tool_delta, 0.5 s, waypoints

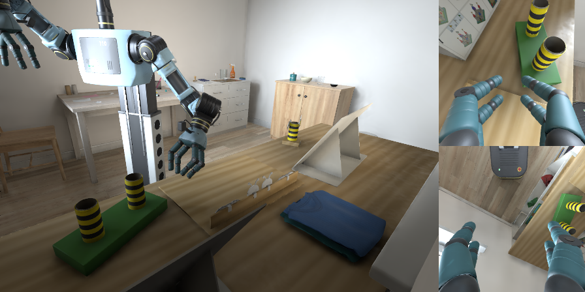R -598 53 713, 0 100 0, 95 0 -32, 112, tips 19 -66 131, 19 66 131, -19 66 131, -19 -66 131. L -106 339 612, -34 77 -53, -84 0 54, 29, tips 19 23 131, 19 -23 131, -19 -22 131, -19 23 131. Base. Camera 478, 1 39 92, 100 -3 0

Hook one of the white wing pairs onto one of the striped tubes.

R503496499500500500500 L501503497500500500501t500500500i500500500m500500500r500500500 B519526498
